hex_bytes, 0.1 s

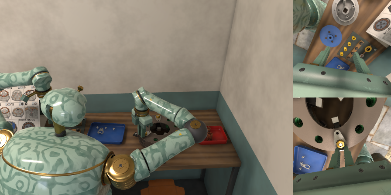R -9 878 1022, 0 100 -1, 55 -1 -84, 13. L -435 786 1026, 0 100 0, -41 0 91, 66. Base. Camera 991, 1 55 84, 100 -2 0

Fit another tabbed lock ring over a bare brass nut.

8047FC80A800800800FFF800800800800800800655800800800
